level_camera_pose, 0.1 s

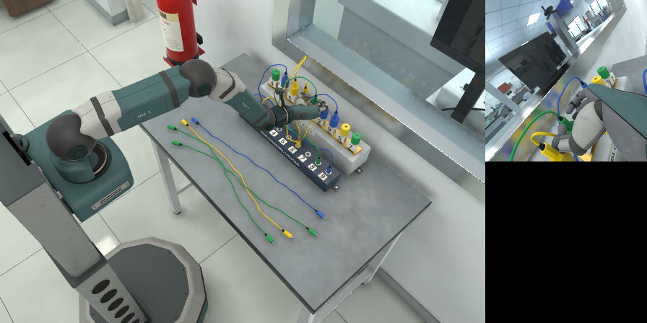R 242 1141 1053, 39 22 90, 90 14 -42, 15, tips 17 25 107, 17 66 108, 6 44 74. Base. Camera 2125, -1 82 57, 100 1 0
R560785513539522590590514458015t500500500i500500500m500500500 B500500500

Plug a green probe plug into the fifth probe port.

R558776507541522589589514456013t500501499m500499500
